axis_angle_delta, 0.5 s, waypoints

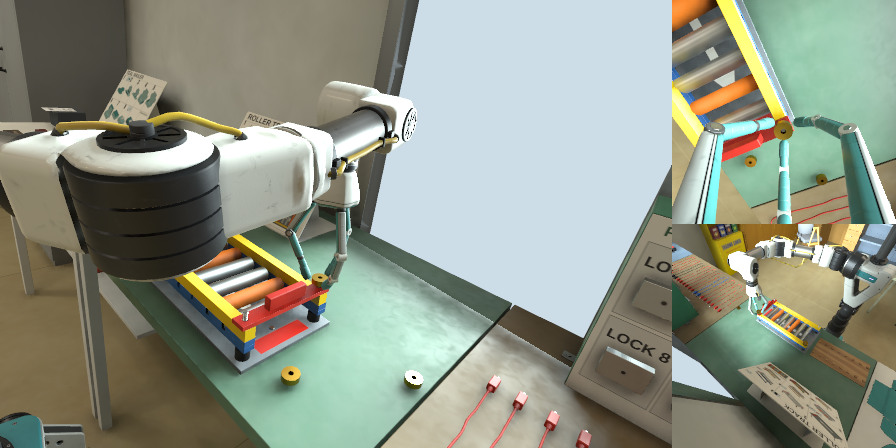R 584 -366 101, 0 0 -100, 71 -70 0, 34, tips 0 -23 199, 21 11 200, -20 12 199. Base. Camera 195 -814 453, 62 68 -38, 77 -61 16

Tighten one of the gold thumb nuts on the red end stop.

position: 0.0 -0.1 -0.3; rotation: 0.00 -0.01 1.00 48.6; gripper: 2.5; thumb: 0.0 0.4 0.0; index: -0.5 -0.2 0.0; middle: 0.4 -0.2 0.0
base: 0.0 0.0 0.0
